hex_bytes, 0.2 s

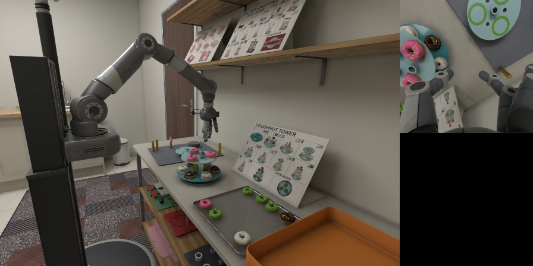R 47 316 1201, -1 100 0, 28 1 96, 57, tips 0 -41 176, 30 125 157, 0 39 178, -30 122 159. Base. Camera 1246, 0 24 97, 100 0 0

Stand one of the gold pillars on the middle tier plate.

7789C28378067F564E9F0800800800800800800800800800800800800800800800
